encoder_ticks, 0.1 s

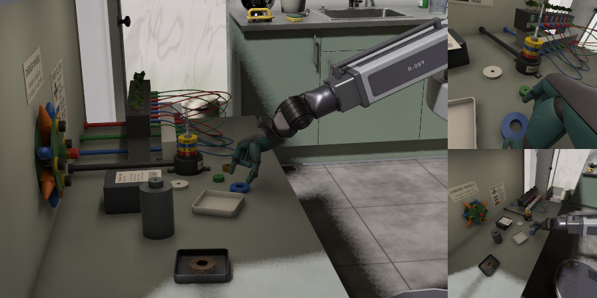R joints -5 69 35 -40 -40 102, 666 -9 844, 38 21 -90, 44 -90 -2, 40, tips 15 7 122, 15 88 122, 6 36 86, -8 31 78, -18 32 70. Torso joints 705. Camera 906 1580 1486, -12 -94 -33, -99 13 -2
1991,2833,35,1590,1591,3214,40,15,7,122,15,88,122,6,36,86,-8,31,78,-18,32,70,705

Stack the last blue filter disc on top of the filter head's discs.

1992,2830,36,1588,1594,3216,40,15,7,122,15,88,122,6,36,87,-8,31,78,-18,32,70,705
